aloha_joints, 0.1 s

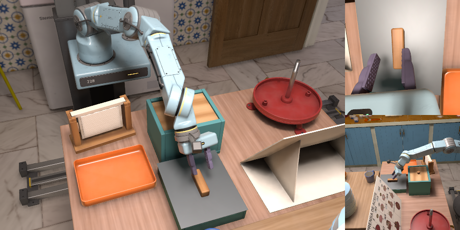R joints -21 64 -26 48 21 41 157, 852 156 112, 58 8 -81, 14 -99 1, 40. Torso joints 483. Base. Camera 1419 -116 878, -70 25 -67, 31 95 2
[-0.368, 1.125, -0.456, 0.846, 0.363, 0.723, 2.744, 0.55, 0.483, 0.000, 0.000, 0.000]

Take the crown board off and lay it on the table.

[-0.328, 1.020, -0.336, 0.963, 0.370, 0.710, 2.536, 0.55, 0.483, 0.000, 0.000, 0.000]
